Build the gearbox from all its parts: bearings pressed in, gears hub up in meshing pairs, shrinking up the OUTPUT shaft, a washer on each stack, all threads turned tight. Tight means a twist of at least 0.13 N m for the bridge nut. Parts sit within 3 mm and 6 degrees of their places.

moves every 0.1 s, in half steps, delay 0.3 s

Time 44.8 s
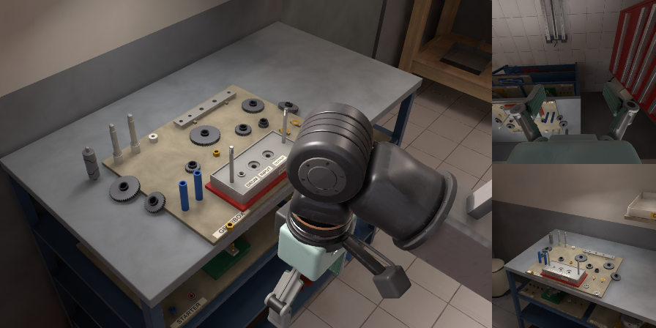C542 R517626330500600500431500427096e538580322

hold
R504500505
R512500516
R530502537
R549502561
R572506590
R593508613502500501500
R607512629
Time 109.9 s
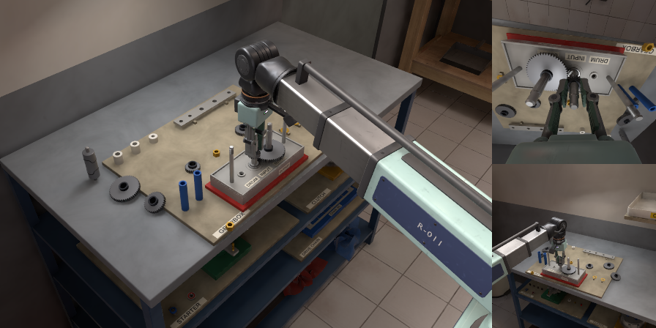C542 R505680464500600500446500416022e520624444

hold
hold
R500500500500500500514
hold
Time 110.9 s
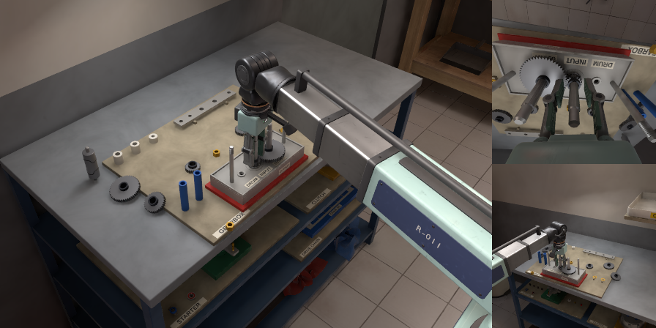C542 R505684464500600500446500416036e520629444

R498422499
R492398498
R477390497501500498503
R441420491502502496500
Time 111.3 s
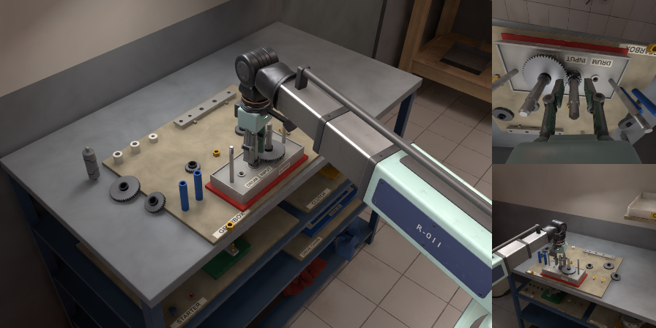C542 R505680464499600500446500416036e520626444

R403462486505504496500
R375498482506508494500
R363516480508508493500
R361522479508510493500
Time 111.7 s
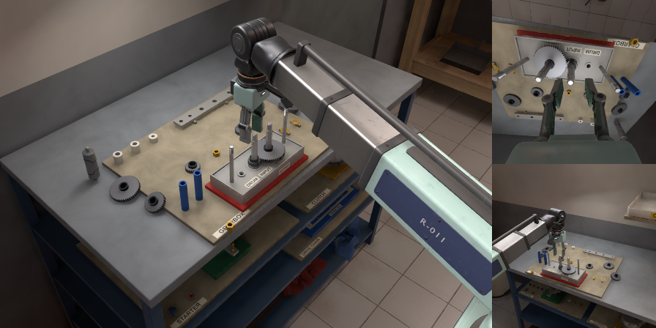C542 R502665464500600500445500416039e516612444

R359526478509510491500
R359526478509510491500
R359526478509510491500
R361526479511508492500
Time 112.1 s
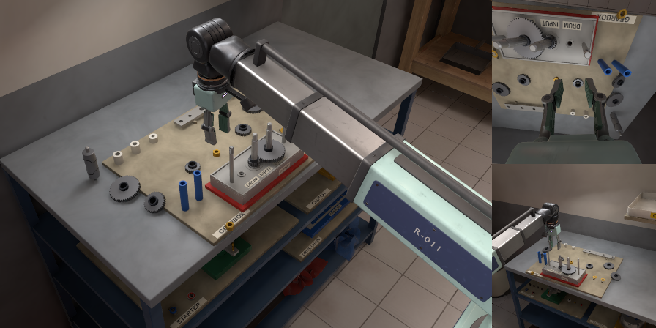C542 R481665461504600504442506419039e496613441

R361524479511508492500
R362524478511508492500
R362526478508508493500
R367538478507508495500
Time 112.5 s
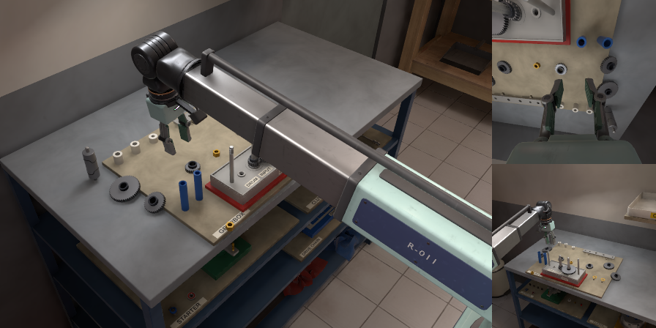C542 R458669457510599509438513423039e472616437

R378550482506506497500
R414570487
R449582493
R480574498
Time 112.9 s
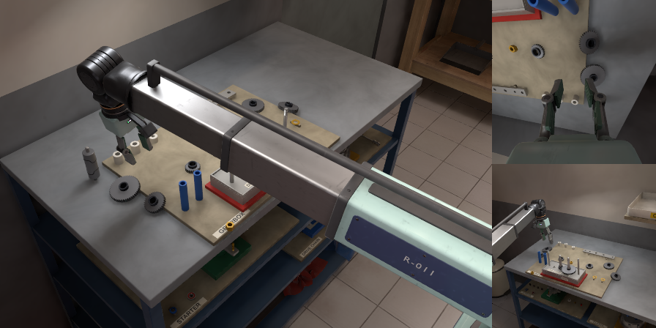C542 R436674454514598514435520426039e449621432

R494558499500500500500
R498534499
hold
hold
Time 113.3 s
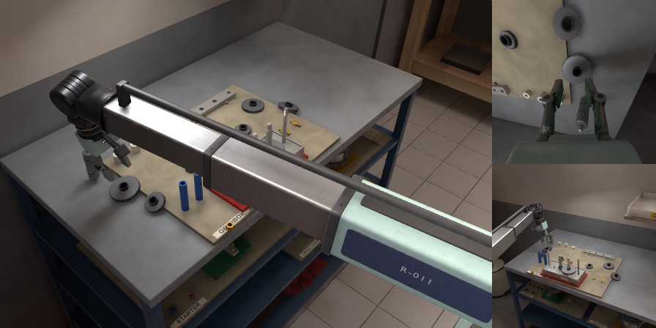C542 R425685452516598515434522428039e438631431

hold
hold
hold
hold
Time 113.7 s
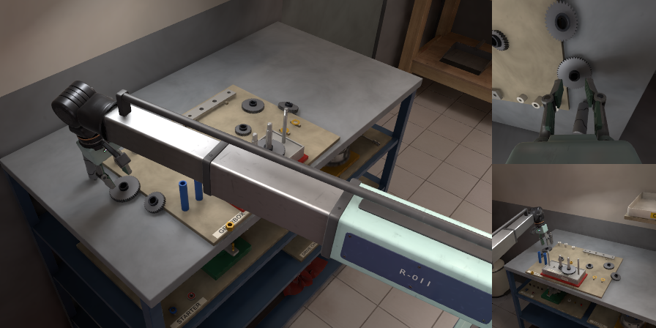C542 R425690452516598516434522428039e437635431

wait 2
R500506500
R503514499499500502500
R505528503
R507536504
R506536506499500502500
R505530503
R504518502
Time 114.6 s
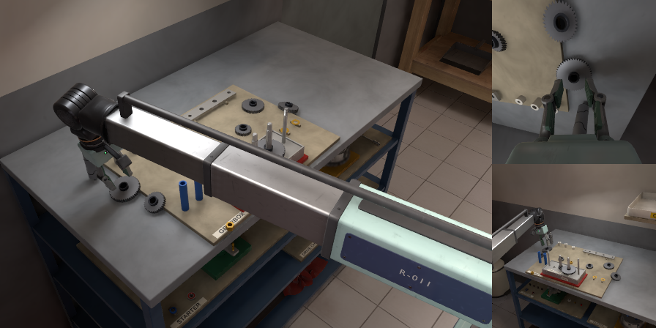C542 R425692452515598515434521428039e438637431

hold
hold
R500500500500500500473
hold
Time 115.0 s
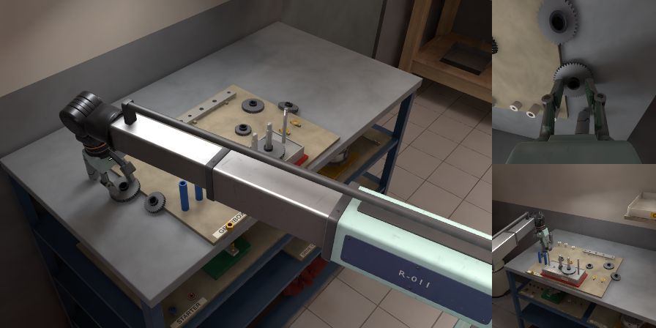C542 R426697453515598515434521428039e439641431

R500500500
hold
hold
hold
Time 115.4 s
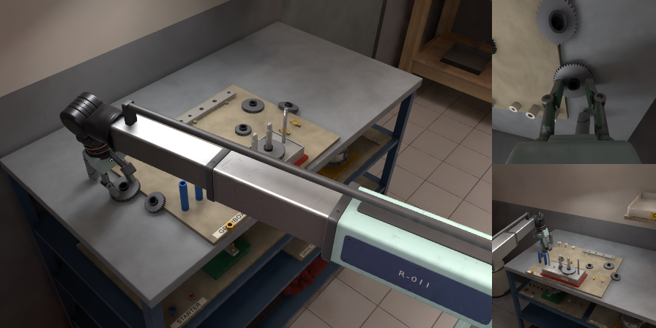C542 R426697453514598515434521428034e439641432

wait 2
R500488500
R498472499
R503438499
R511410501
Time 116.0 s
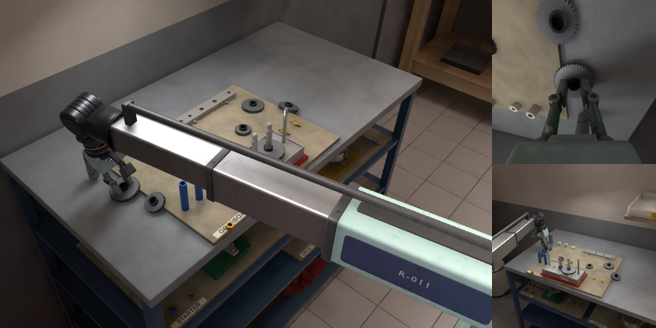C542 R426697453515598515434521428022e439641431

R543400509499500502500
R581404519498500504500
R615420528495500504500
R631434530494500506500
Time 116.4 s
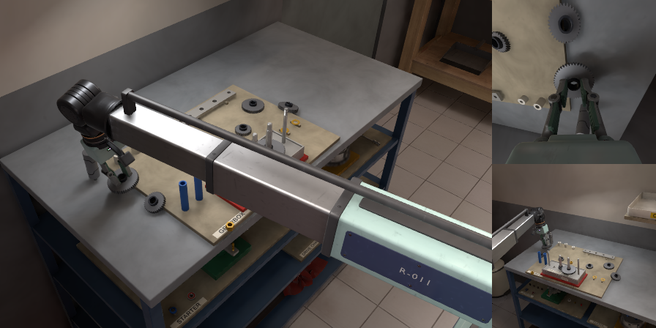C542 R427687453514598515434521428022e440635431

R639444532494500506500
R642450532493500505500
R641450533492500507500
R641450533492500507500
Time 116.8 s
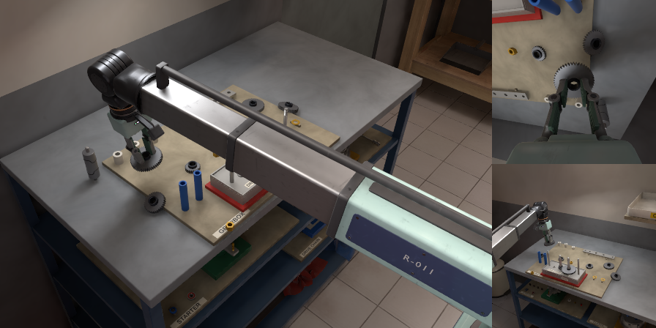C542 R444675457511599512434517427022e455622435

R643450534492500507500
R644448533492500507500
R644450533493500508500
R643450534493500508500
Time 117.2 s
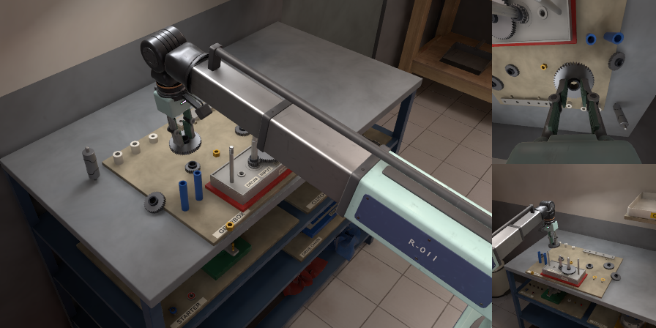C542 R467667463507599508433511426022e478615441

R643450534493500508500
R641454533493500505500
R630472529493500505500
R611496526
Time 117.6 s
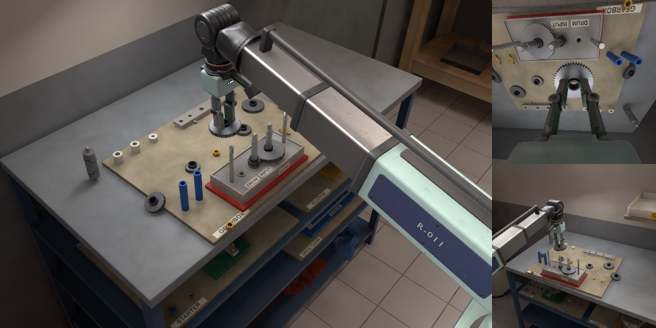C542 R490659468503600503433504426022e502608447

R575518518
R541528509
R517522502
R504512500
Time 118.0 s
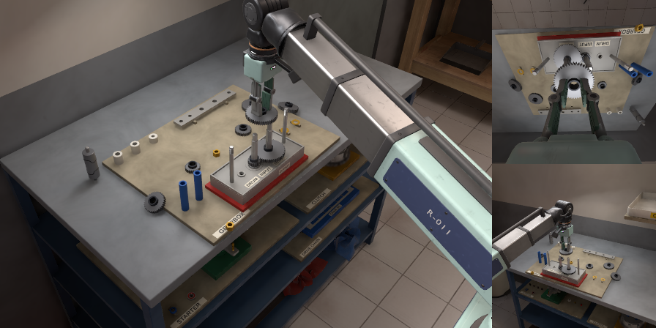C542 R511655473500600500433500426022e522604452

hold
hold
hold
hold
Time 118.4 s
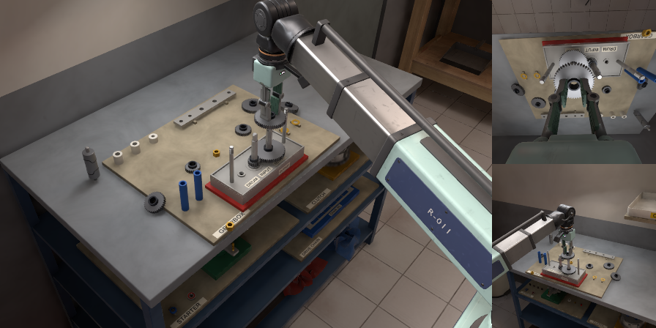C542 R514659474500600500433500426022e527607453

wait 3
R501508503
R501518503
R501528503
R500536500
R500550500
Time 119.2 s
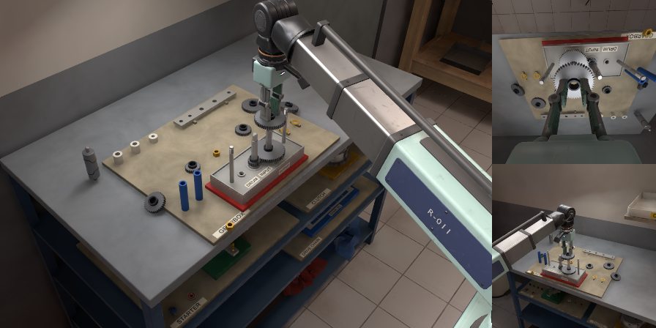C542 R514660474500600500433500426022e527608453

R500564500
R500572500
R500570500
R500556500
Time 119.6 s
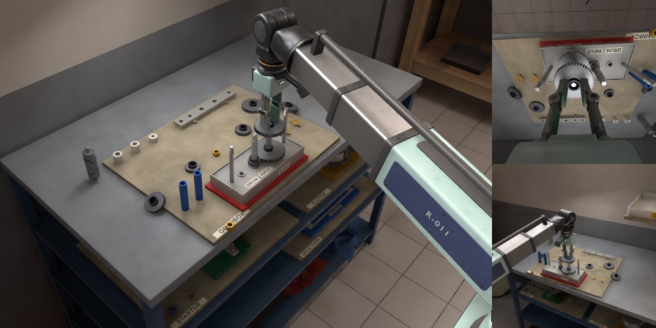C542 R514667474500600500433500426022e527613453

R500538500
R500520500
hold
hold
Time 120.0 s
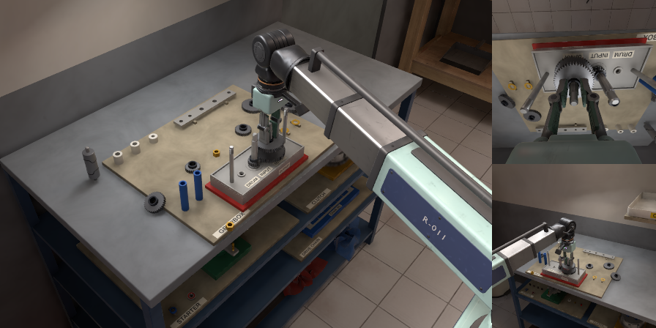C542 R514678474500600500433500426022e527623453

hold
hold
R501500498498500499513
hold
hold
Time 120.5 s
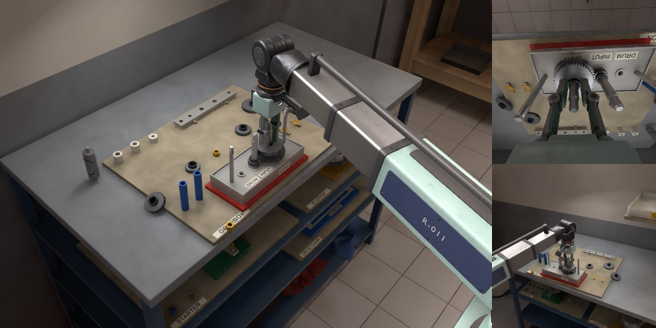C542 R514679474500600500433500426022e527625453

R500500500500500500500
R500494500
R500482500
R500456500
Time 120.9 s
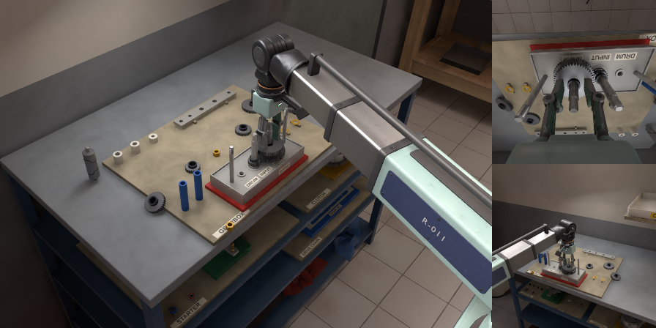C542 R514679474500600499433500426036e527625453

R500424500
R488404501
R467406498
R436440497500500500503
